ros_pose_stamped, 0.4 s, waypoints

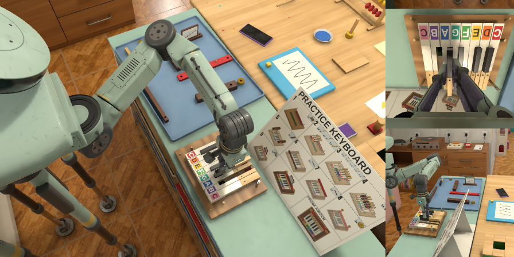R 575 -234 91, -1 0 -100, 0 100 0, 11. Base. Camera 293 -545 1012, 23 45 -86, 89 -46 0
pose: {position: {x: 0.5753, y: -0.2336, z: 0.0915}, orientation: {x: -0.002, y: -1.000, z: 0.002, w: 0.003}}
gripper: {position: 0.0112}
base: {forward: 0.0000, left: 0.0000, turn_left: 0.000}

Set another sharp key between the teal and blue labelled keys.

pose: {position: {x: 0.5753, y: -0.2335, z: 0.0841}, orientation: {x: -0.001, y: -1.000, z: 0.002, w: 0.003}}
gripper: {position: 0.0004}
base: {forward: -0.0001, left: 0.0000, turn_left: 0.000}
